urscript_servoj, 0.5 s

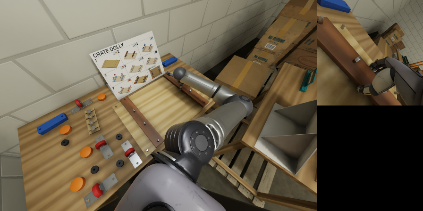R joints 116 120 59 109 -141 -91 98, 246 -576 39, 0 0 -100, -24 -97 0, 51, tips 12 7 104, 17 70 105, 3 71 105, -11 71 102. Torso joints 734. Base. Head -54 57. Camera 90 -60 594, 32 -44 -84, -81 -58 0
servoj([2.0200, 2.0875, 1.0247, 1.8988, -2.4667, -1.5877, 1.7073])
rq_move(95)
set_thumb([0.012, 0.007, 0.104])
set_index([0.017, 0.070, 0.105])
set_middle([0.003, 0.071, 0.105])
set_ring([-0.011, 0.071, 0.102])
set_torso([0.734])
set_base([0.000, 0.000, 0.0000])
set_head([-0.9485, 0.9994])

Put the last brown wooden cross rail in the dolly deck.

servoj([2.0189, 2.0787, 0.9917, 1.8816, -2.4723, -1.5590, 1.7267])
rq_move(142)
set_thumb([0.013, 0.032, 0.100])
set_index([0.017, 0.056, 0.104])
set_middle([0.003, 0.063, 0.104])
set_ring([-0.011, 0.068, 0.102])
set_head([-0.9464, 0.9990])
